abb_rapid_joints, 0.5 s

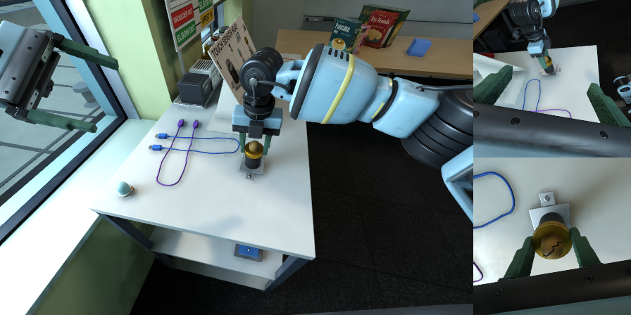R joints 121 19 -86 82 -91 93 -105, 566 -70 70, 0 0 -100, -20 -98 0, 51. L joints 88 47 -20 101 -61 87 -65, 504 207 277, 4 -91 -42, -89 16 -43, 110. Torso joints 331. Base. Camera 217 -4 429, 66 -3 -75, -5 -100 0
T_ROB_R: MoveAbsJ [121.4,18.8,-86.2,82.4,-91.3,93.5,-105.1], vmax, fine, tool0;
T_ROB_R: g_MoveTo 50.8;
T_ROB_L: MoveAbsJ [88.3,46.8,-19.7,100.8,-61.4,86.5,-65.1], vmax, fine, tool0;
T_ROB_L: g_MoveTo 110.0;
Set_torso [330.7];
Set_base [0.0,0.0,0.0];

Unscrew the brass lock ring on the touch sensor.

T_ROB_R: MoveAbsJ [121.9,18.7,-86.2,82.4,-91.0,93.6,-146.8], vmax, fine, tool0;
T_ROB_R: g_MoveTo 40.8;
T_ROB_L: MoveAbsJ [88.4,46.8,-19.7,100.9,-61.4,86.6,-65.0], vmax, fine, tool0;
